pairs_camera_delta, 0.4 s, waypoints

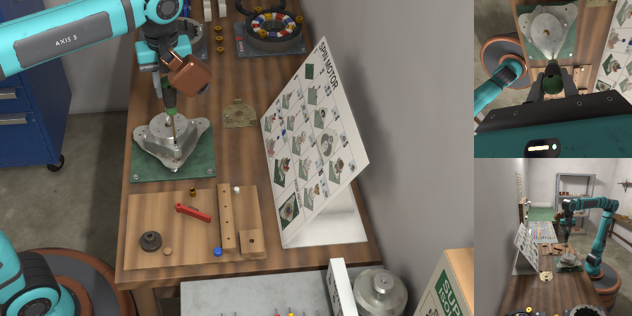R -151 -151 1180, 1 69 72, 97 -19 17, 31. Camera 1801, -1 -69 -73

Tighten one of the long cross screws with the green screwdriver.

position x=+1 y=-1 z=+1 rotation rx=-0.6 ry=-39.4 rz=-41.6 grip=-10
